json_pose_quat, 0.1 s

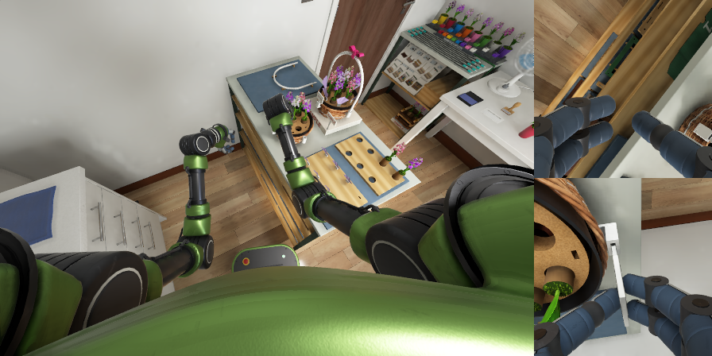R 723 -121 160, 48 22 -85, -31 95 7, 0, tips 0 -9 145, 12 7 147, -12 8 147. L 612 91 152, 33 -24 -91, 74 -53 41, 13, tips 0 16 145, 12 -14 146, -12 -15 146. Base. Camera 97 -8 804, 44 -6 -89, -13 -99 0
{"right": {"position": [0.723, -0.121, 0.160], "rotation": [0.265, -0.143, 0.950, 0.077], "gripper": 0.000, "thumb": [0.000, -0.009, 0.145], "index": [0.012, 0.007, 0.147], "middle": [-0.012, 0.008, 0.147]}, "left": {"position": [0.612, 0.091, 0.152], "rotation": [0.189, 0.868, 0.449, 0.095], "gripper": 0.013, "thumb": [0.000, 0.016, 0.145], "index": [0.012, -0.014, 0.146], "middle": [-0.012, -0.015, 0.146]}, "base": [0.000, 0.000, 0.000]}

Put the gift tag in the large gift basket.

{"right": {"position": [0.726, -0.120, 0.156], "thumb": [0.000, -0.001, 0.142], "index": [0.012, 0.000, 0.144], "middle": [-0.012, 0.001, 0.144]}, "left": {"gripper": 0.014, "index": [0.012, -0.015, 0.146]}}
